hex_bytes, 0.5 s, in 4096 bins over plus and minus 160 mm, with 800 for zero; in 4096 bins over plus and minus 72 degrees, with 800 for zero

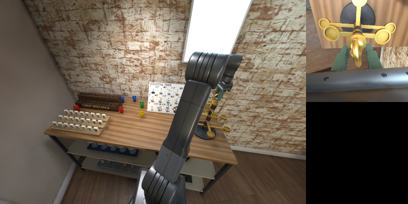R 427 370 568, 0 100 -1, 11 1 99, 34. Base. Head 9 36. Camera 1487, 0 58 81, 100 0 0

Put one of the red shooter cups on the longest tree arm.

7FD7FB6F2800800800B13800800800800800
